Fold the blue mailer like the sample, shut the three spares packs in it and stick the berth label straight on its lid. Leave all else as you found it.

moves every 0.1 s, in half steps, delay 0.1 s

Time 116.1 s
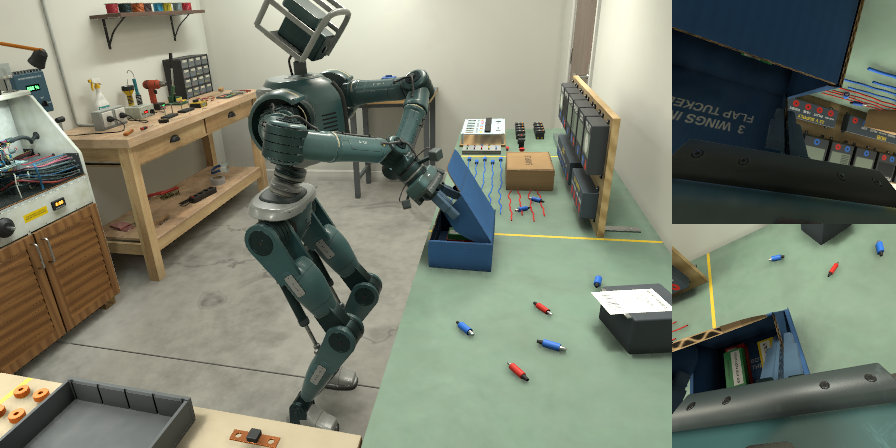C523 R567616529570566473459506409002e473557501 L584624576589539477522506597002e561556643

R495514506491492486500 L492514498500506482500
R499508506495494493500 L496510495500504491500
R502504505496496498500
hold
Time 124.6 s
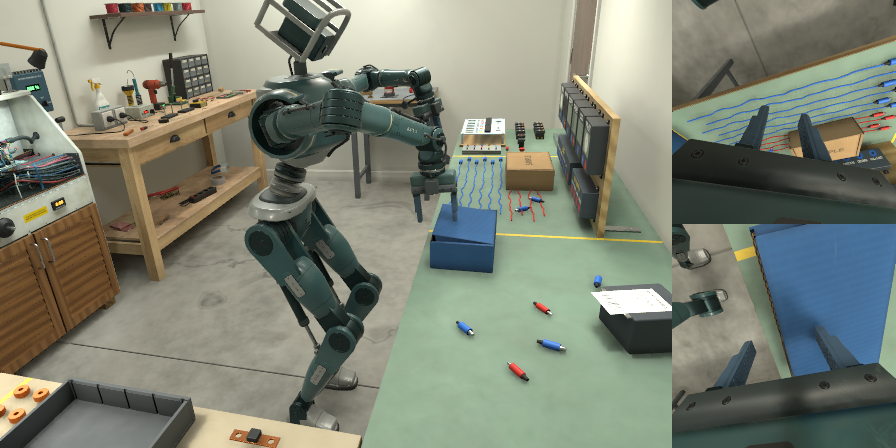C523 R561629557506600498594494467080e505546515 L585607690525597491572488568040e530559757

R500514500503500508500 L500500500502500501500
R501512498501500507500
hold
hold
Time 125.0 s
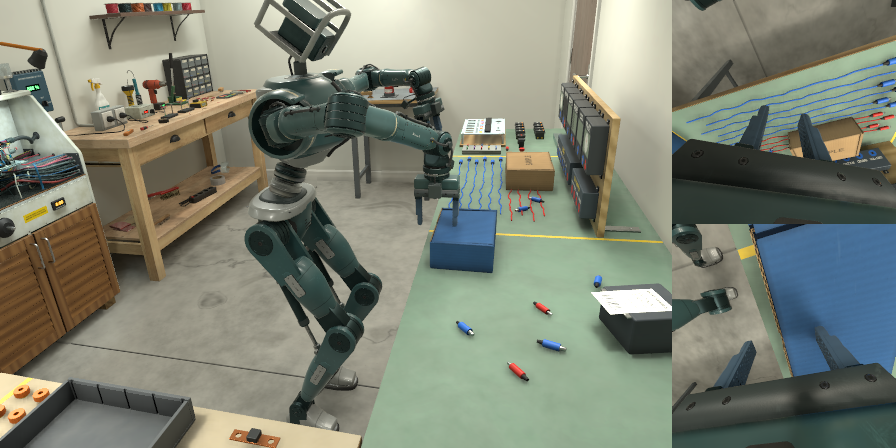C523 R561631557500600500594500466080e506547515 L585607690524597492572488568040e530559757

hold
R488470494
R473438482498500499460
R452434453493504492460
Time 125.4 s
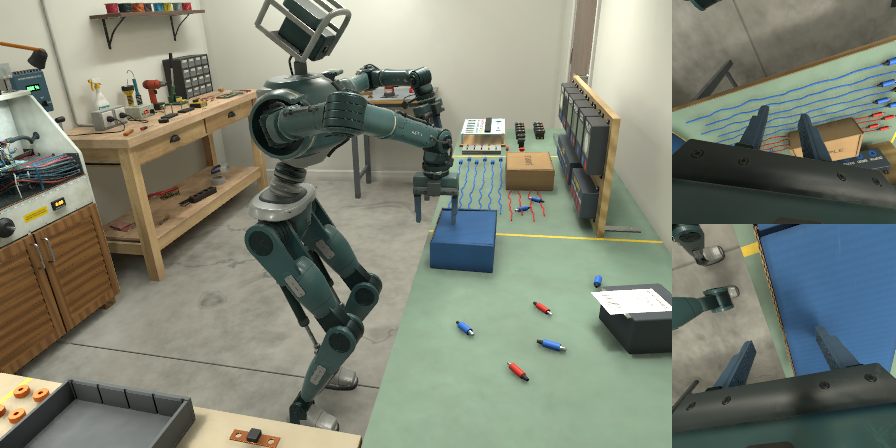C523 R559625555501600500594499466075e502545513 L585607690524597492572488568040e530559757

R430456421489508486460e388482451
R422476403489510483464e363520443 L500500500
R419484400489508483500
R420490398489508483500
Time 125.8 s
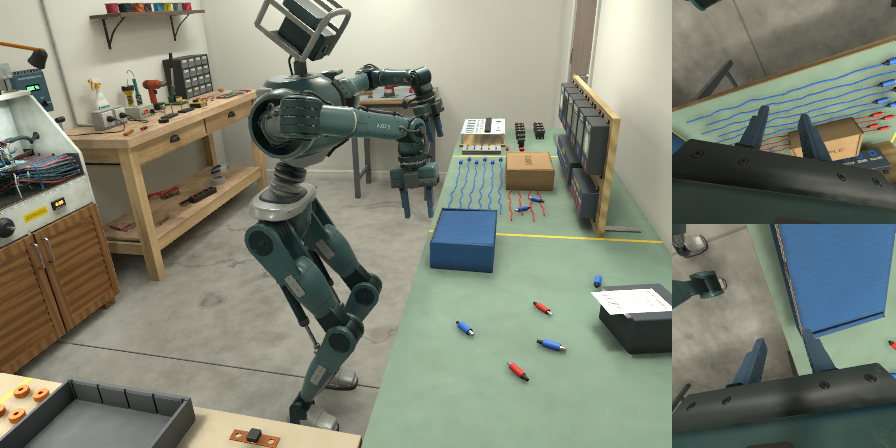C523 R543618537512599492591486461039e475548502 L585607690524597492572488568040e530559757

R420490398489510483500
R420488398487510482500
R418488397486510484500
R418488397488510485500
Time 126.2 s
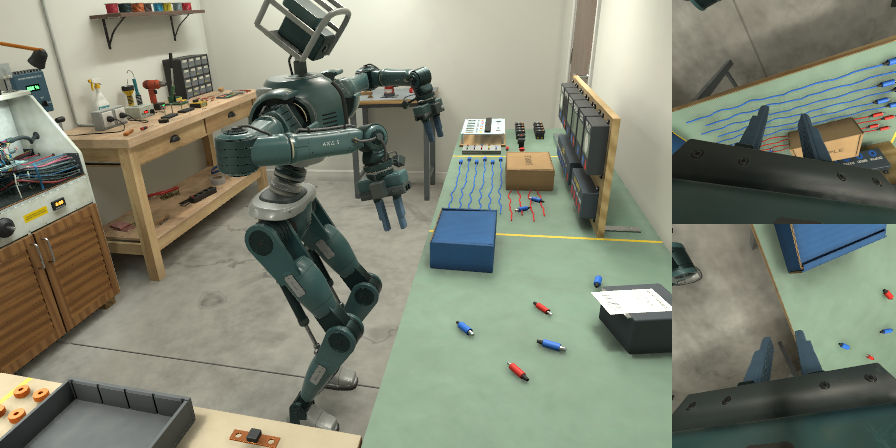C523 R526616516524596483586471457030e441564503 L585607690524597492572488568040e530559757

R419490395488510485500
R417490394486508484500
R417488396486508484500
R417488396488510485500e421554574
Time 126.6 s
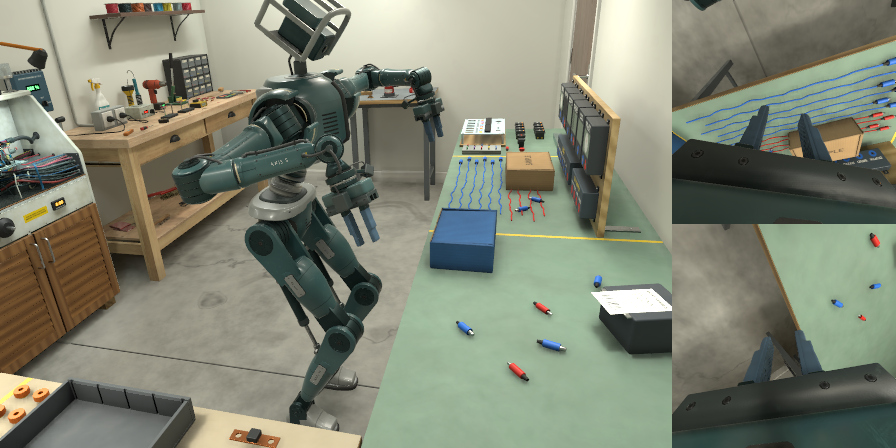C523 R508614494535590473578457455030e416579517 L585607690524597492572488568040e530559757

R418488397489510483500e442548569
R420490398489510483500e454540562
R419490400489510483500e466530552
R417488399489510483500e477526540
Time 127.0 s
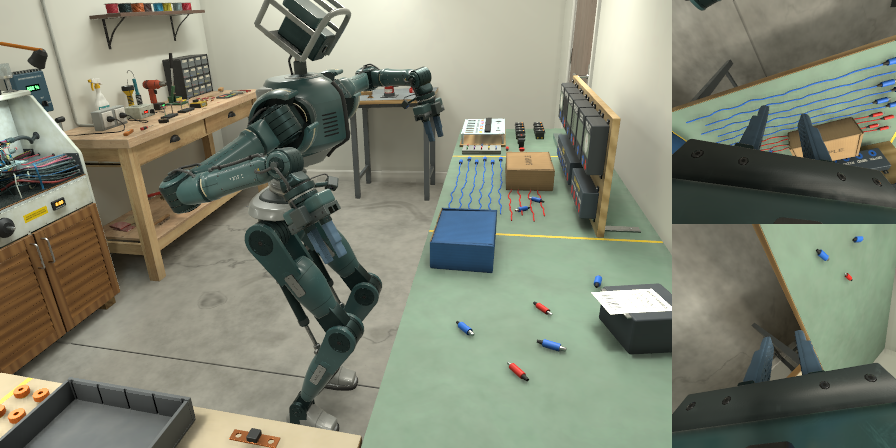C523 R491612473544582464568443454030e406588530 L585607690524597492572488568040e530559757

R417488399486508484500e487524529
R420488398486508484500e498522517
R420488398489510483500e503516508
R417488399489510483500e510514498
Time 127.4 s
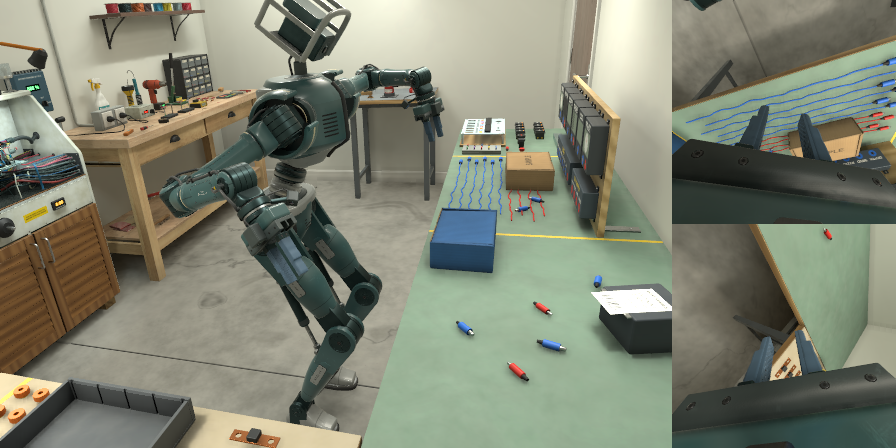C523 R473610451551573454557431455030e405592535 L585607690524597492572488568040e530559757

R417488399489508483500e515512488
R421488400489508483500e521506477
R425488402489510483500e527502469
R432488413489508486500
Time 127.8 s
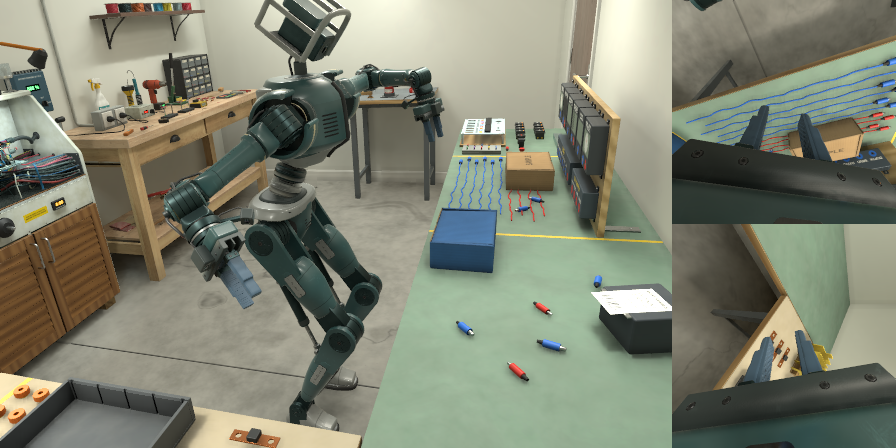C523 R456607430557561445545421458030e409594530 L585607690524597492572488568040e530559757

R444492430490506488500
R469494459
hold
R503498499500502500500
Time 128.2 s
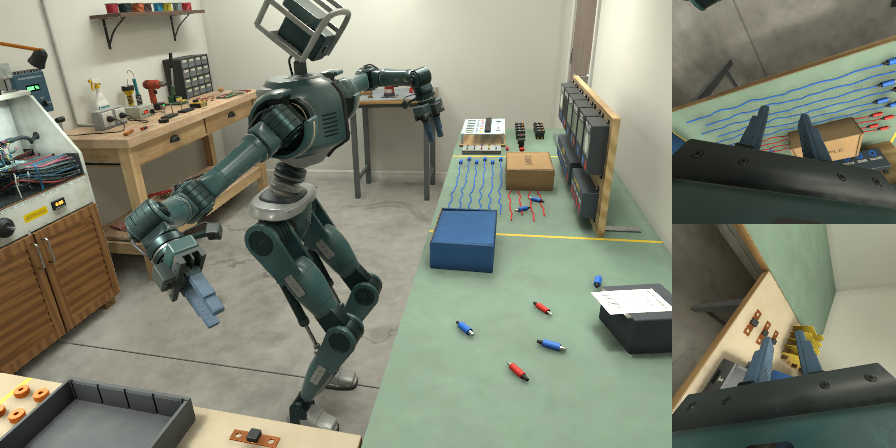C523 R448606420558556441539417460030e413592525 L585607690524597492572488568040e530559757

hold
R500500500
hold
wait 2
R503498499
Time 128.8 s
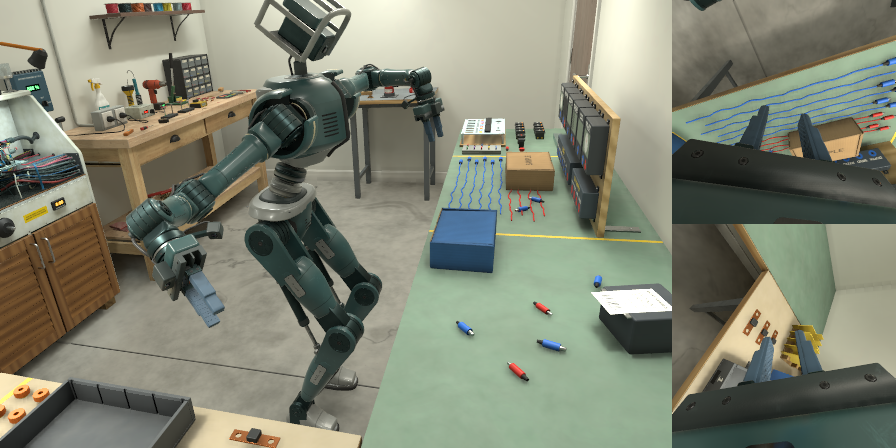C523 R448606421558556441539417460030e413592526 L585607690524597492572488568040e530559757

hold
hold
hold
B500499503
B501498510
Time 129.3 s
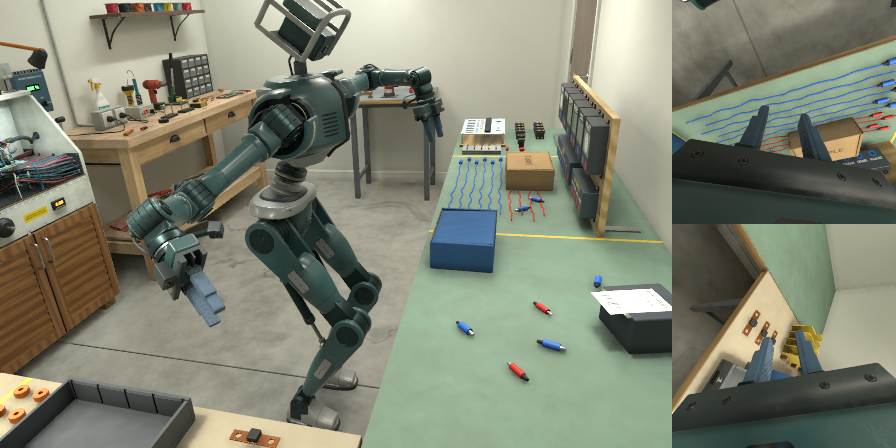C523 R449606420558556441539417460030e413592525 L585607690524597492572488568040e530559757

B501496522
R500500500 B501494534
B502492545
B503490555
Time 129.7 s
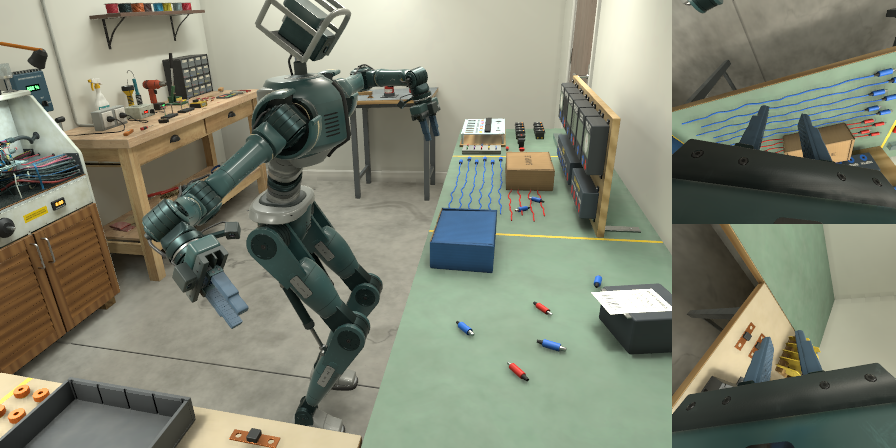C523 R464606418562556445542417463030e423592518 L581607697525597494567488573040e518559760

B503489563
B503488570
B504487575
B504486579
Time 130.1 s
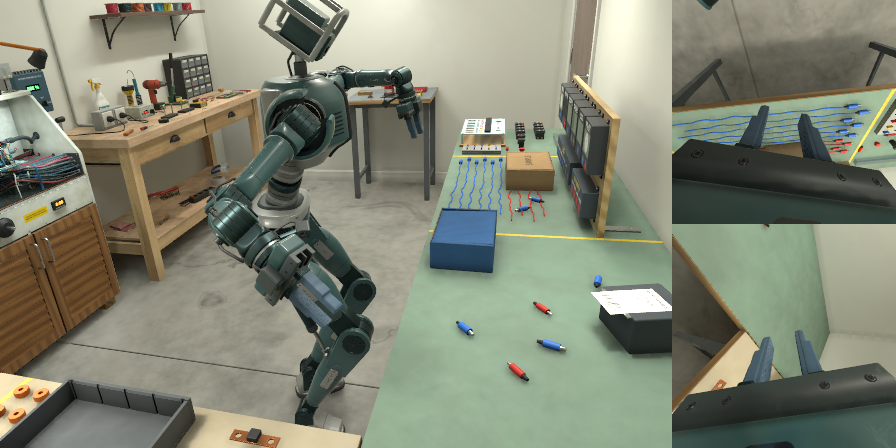C523 R506606416571556458548417471030e448592506 L567607712526597499552488585040e492559762

B504486580
B504486580
B504487577
B504487573
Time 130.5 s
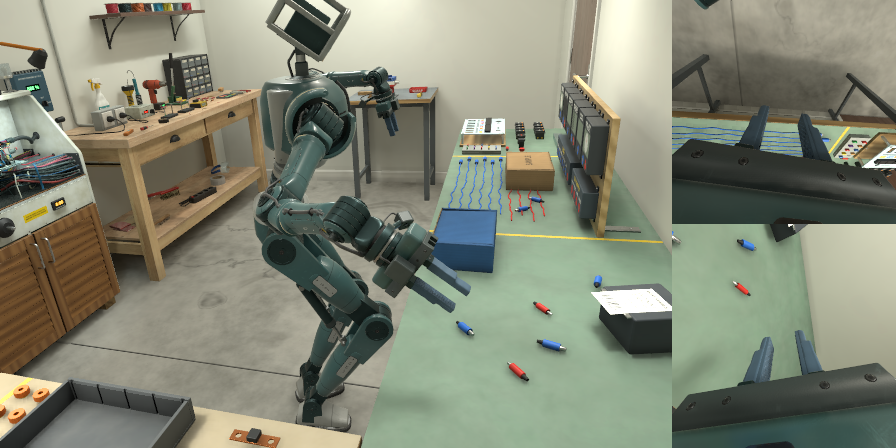C523 R557606425579556476553417483030e479592499 L546607727525597505531488594040e462559758

B504488567
B503490560
B503491551
B502493541
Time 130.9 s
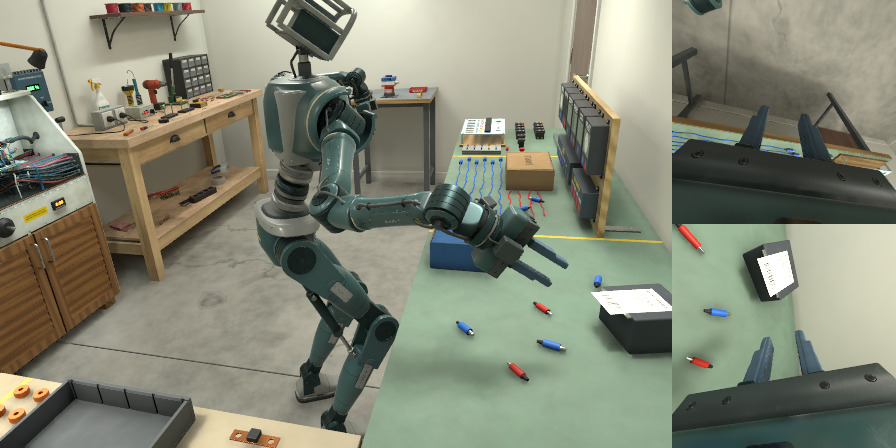C523 R596606441582556492556417494030e504592499 L528607735524597509512488599040e440559750

B501495531
B501497519
hold
hold
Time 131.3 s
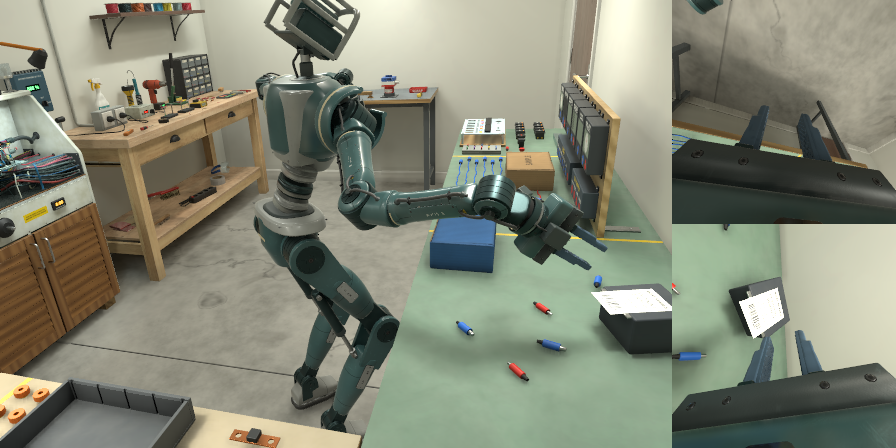C523 R611606450583556498556417498030e512592500 L519607738523597511504488599040e433559747

hold
hold
hold
R500506500
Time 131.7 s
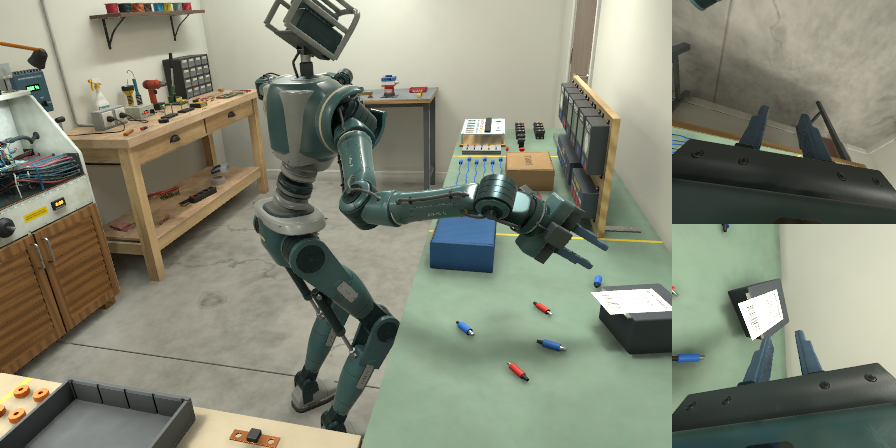C523 R611606449583556498556417498030e512592500 L520607738523597511504488599040e433559747

R498530504499500493500
R497558505500500487500
R496582507500500482500
R498592508498500481500
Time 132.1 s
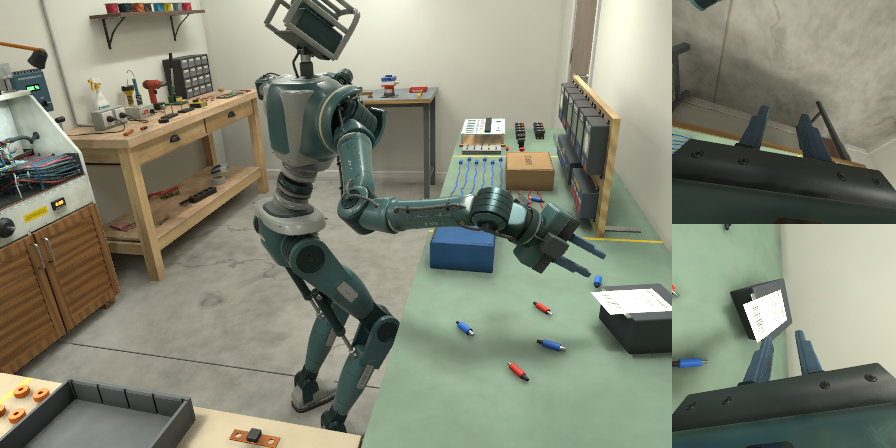C523 R611614450586551498551414498030e510600503 L520607738523597511504488599040e433559747

R514580507499500484500
R534556504499500488500
R545528501
R543510500499500497500
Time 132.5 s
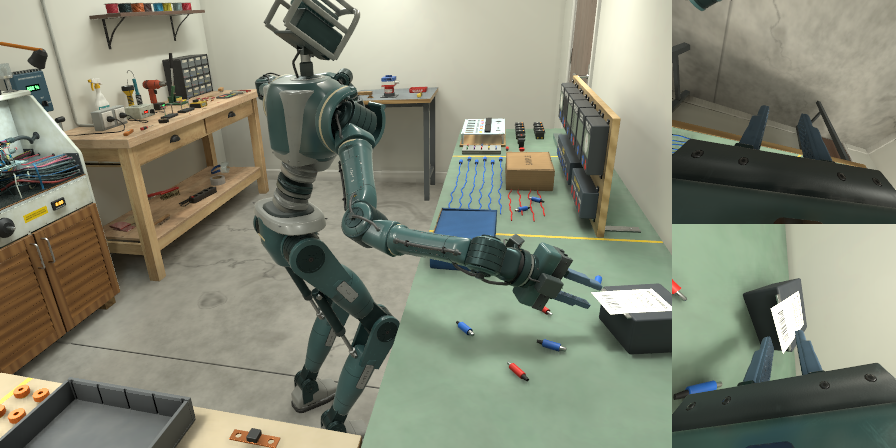C523 R615630452591541498541409499030e516607508 L520607738523597511504488599040e433559747

R526498498
hold
R500500500
R500500500500500500470
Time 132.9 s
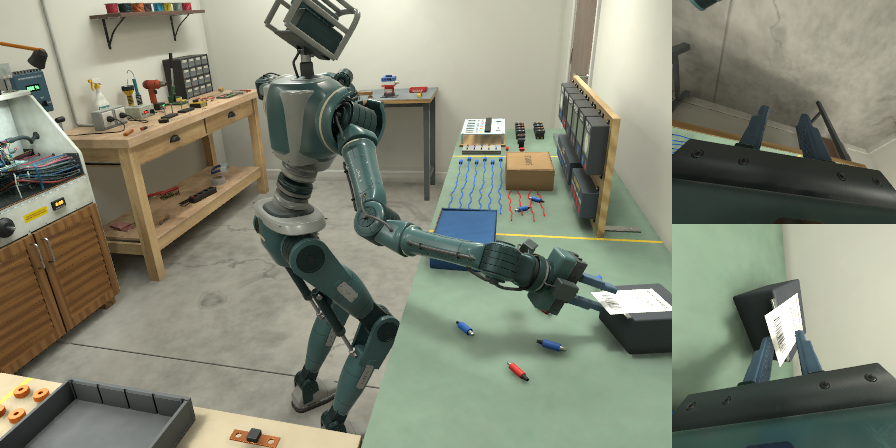C523 R620630452591540498540409499030e519607508 L520607738523597511504488599040e433559747

hold
R500500500
hold
hold
